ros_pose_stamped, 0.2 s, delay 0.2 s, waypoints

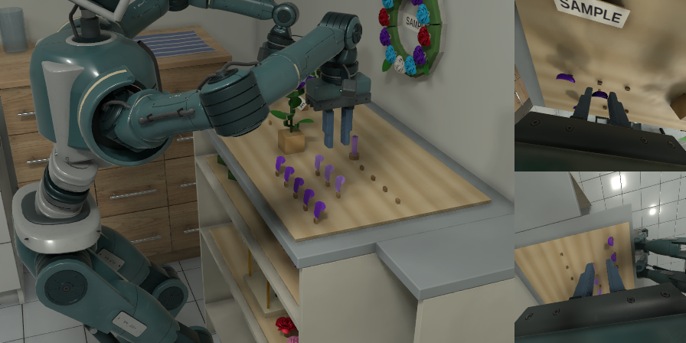R 413 -342 181, 1 0 -100, -100 5 -1, 23. L 501 219 75, -27 0 -96, -5 -100 1, 29. Base. Camera -158 -1390 713, 32 83 -45, 93 -37 -2
right_pose: {position: {x: 0.4125, y: -0.3422, z: 0.1810}, orientation: {x: -0.690, y: 0.724, z: -0.003, w: 0.006}}
right_gripper: {position: 0.0227}
left_pose: {position: {x: 0.5010, y: 0.2190, z: 0.0752}, orientation: {x: 0.991, y: -0.027, z: -0.135, w: 0.003}}
left_gripper: {position: 0.0290}
base: {forward: 0.0000, left: 0.0000, turn_left: 0.000}

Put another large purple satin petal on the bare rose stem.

right_pose: {position: {x: 0.4125, y: -0.3425, z: 0.1820}, orientation: {x: -0.691, y: 0.723, z: -0.003, w: 0.005}}
right_gripper: {position: 0.0218}
left_pose: {position: {x: 0.4919, y: 0.1629, z: 0.1886}, orientation: {x: 0.954, y: 0.278, z: -0.110, w: 0.036}}
left_gripper: {position: 0.0270}
base: {forward: -0.0003, left: -0.0005, turn_left: 0.000}
